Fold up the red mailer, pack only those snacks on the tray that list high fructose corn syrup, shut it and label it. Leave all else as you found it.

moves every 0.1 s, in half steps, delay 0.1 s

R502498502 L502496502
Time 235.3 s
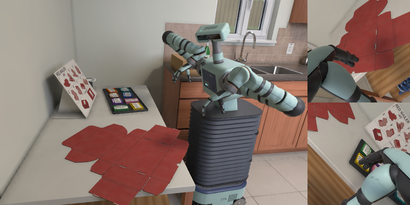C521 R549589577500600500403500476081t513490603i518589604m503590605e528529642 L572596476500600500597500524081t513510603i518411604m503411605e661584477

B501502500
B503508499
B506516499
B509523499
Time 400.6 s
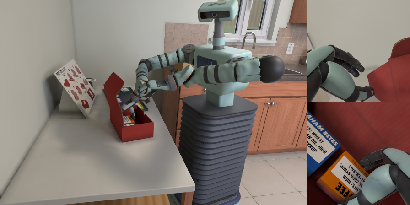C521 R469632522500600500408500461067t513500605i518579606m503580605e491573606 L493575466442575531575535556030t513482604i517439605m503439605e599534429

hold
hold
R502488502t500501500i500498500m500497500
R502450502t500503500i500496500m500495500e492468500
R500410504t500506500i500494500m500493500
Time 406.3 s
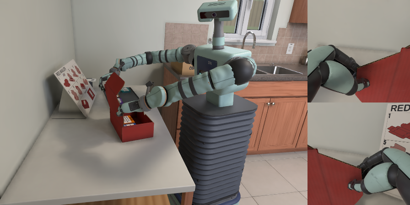C521 R439594541517564425403500478001t513535605i518550605m503548606e495565641 L472594463458564564584500554000t513466604i517456605m504456605e577538435

R504496502500502500500i500496500 L506500508500498500500
R514498505500510500500t500502499i500497500m500498499 L515500515500490498500m501507496
R524496507500520500500t501510497i499496498m500496499 L523498515500478498500e535582480
R532496506500528500500t502516494i499492496m500494498 L527498514500470500500e535578484
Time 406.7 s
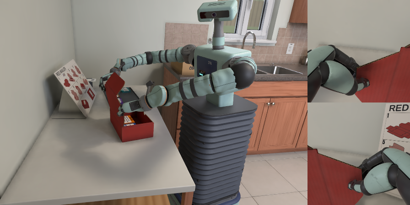C521 R440594542513565425401500483000t513535605i518547606m503548605e496566643 L473594464456565562581499559000t513466604i517456605m504456605e582548432

R538496504498532498500t503520492i499489495m501492497 L529498518502468502500
R540498502498534500500m501491496 L529498524502466502500
R540498498498534500500t503518492 L528498530502466502500
R542498494496534500500m500490495 L526500535502466504500
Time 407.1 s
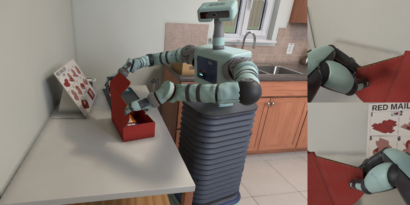C521 R447594543494564424400500508000t512538604i517547605m504549606e499573645 L479594467441564549564500577000t512466604i517456605m504455605e586557431

R543502489496532500500e500536470 L522502539502466504500
R543504485496532500500e500544458 L520506541502466502500e467556522
R541506484498534500500e507566446 L516508541502466502500e462570528
R539510482498534500500e516582431 L513510543502468504500e461598544
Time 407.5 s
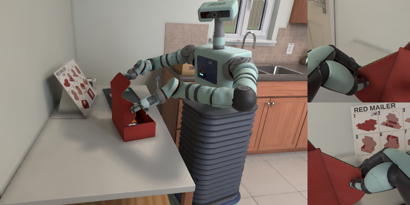C521 R454594543477562425404500530000t513538604i517548605m503547605e499579640 L483594472430562534544500590000t513466604i517456605m504456605e583564433

R535512478496534500500t502517492m501493497e526588422 L509512546500468504500e466642572
R533514476496534500500e535588414 L506514542500466504500e470660602
R533516476496532502500e547584407 L504516538502466504500e475644620
R531516474496534502500e555576405 L502518538502466504500e477616630
